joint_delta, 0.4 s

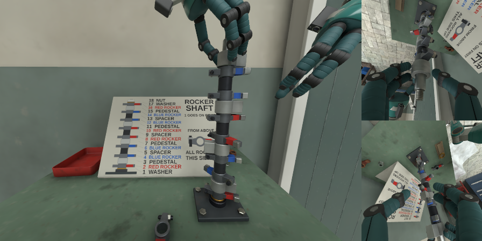R joints -22 117 56 118 134 -55 -117, 424 -205 279, 12 56 -82, -89 42 16, 43, tips 0 -30 145, 12 29 146, -12 30 146. L joints 144 53 -89 106 -62 53 97, 447 -88 346, 11 -51 -85, 97 25 -2, 39, tips 0 28 146, 12 -28 147, -12 -27 147. Torso joints 384. Base. Head 0 11. Camera 188 0 263, 98 0 -19, 0 -100 0

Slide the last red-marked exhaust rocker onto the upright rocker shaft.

R500500500500500500500501t500500500i500500500m500500500 L501504502502502503499507t500504500i500496500m500496500 B500500500
